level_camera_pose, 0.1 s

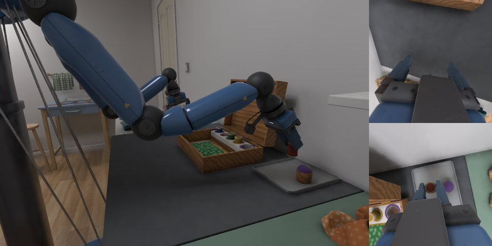R 327 226 609, 55 82 17, 30 0 -96, 29. L -25 227 1074, 23 97 7, -93 24 -29, 94. Base. Camera 332, -1 24 97, 100 4 0
R582556402555582517530500404029 L494557519523597507407524471094 B500500500

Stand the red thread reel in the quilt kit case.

R575555404555582517530500404026
